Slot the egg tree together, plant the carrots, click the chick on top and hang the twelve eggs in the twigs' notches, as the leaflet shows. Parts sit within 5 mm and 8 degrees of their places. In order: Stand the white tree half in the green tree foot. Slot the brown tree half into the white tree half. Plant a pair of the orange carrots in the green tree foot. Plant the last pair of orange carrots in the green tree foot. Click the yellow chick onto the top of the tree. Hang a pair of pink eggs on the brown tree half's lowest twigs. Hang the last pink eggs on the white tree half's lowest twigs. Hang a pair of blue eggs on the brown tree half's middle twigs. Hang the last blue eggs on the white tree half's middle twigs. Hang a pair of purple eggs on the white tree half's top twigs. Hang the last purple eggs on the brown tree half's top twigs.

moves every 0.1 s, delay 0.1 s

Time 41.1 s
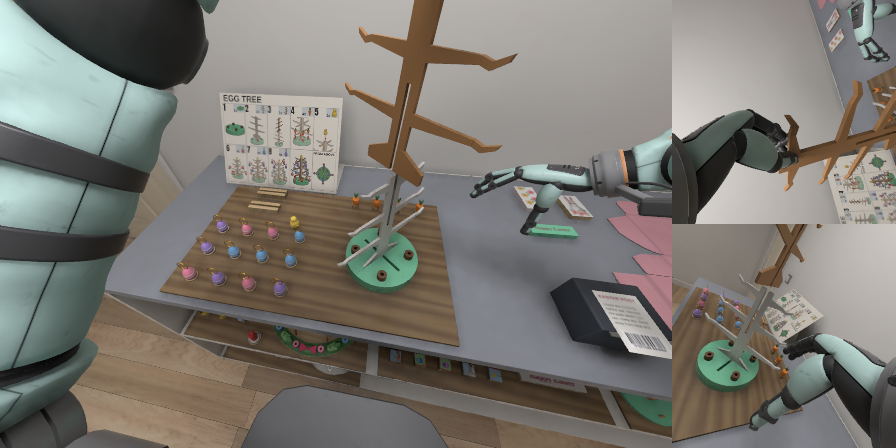C548 R571571319467594499438479575081t513490603i520589604m506590605e630551238 L527495327458569559420501440001t513467605i521454606m506453605e465502296 E510541

L498499499
hold
hold
hold
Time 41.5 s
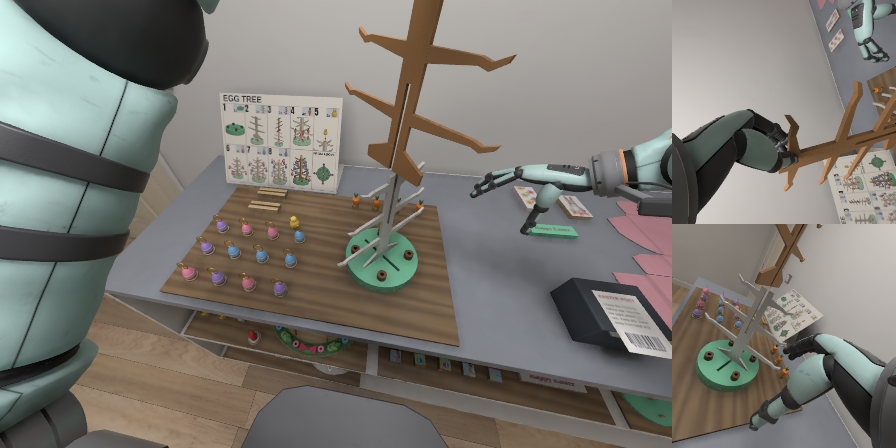C548 R571571319467594499438479575081t513490603i520589604m506590605e630551238 L527495327458569559420501440001t513467605i521454606m506453605e465502296 E510541

hold
hold
L498498499
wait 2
L498500498501499498500
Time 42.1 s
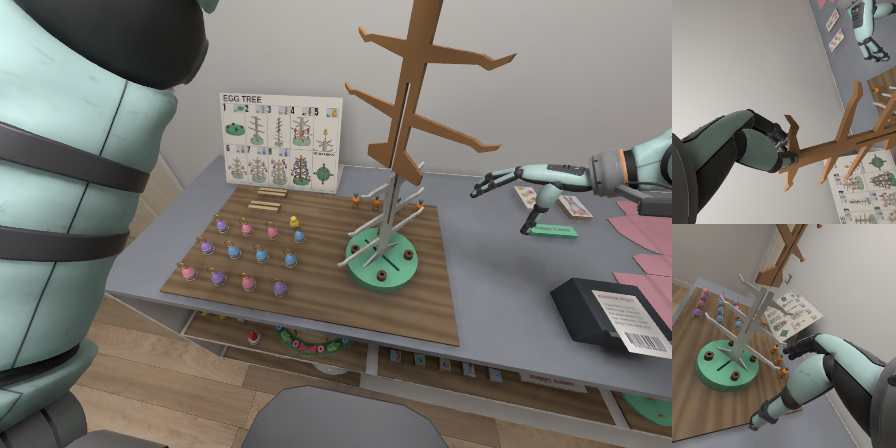C548 R571571319467594499438479575081t513490603i520589604m506590605e630551238 L527495327458569559420501440001t513467605i521454606m506453605e465502296 E510541

L497501498500498497500
L497501499500498497500
L498500499500498497500
L498500498
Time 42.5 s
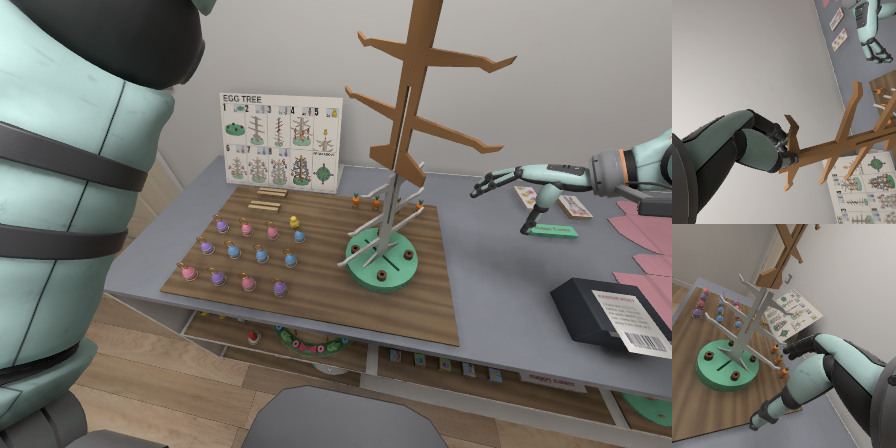C548 R571571319467594499438479575081t513490603i520589604m506590605e630551238 L527496327459571558421505438001t513467605i521454606m506453605e464502296 E510541

L498500498
L498501499
L498501499
hold
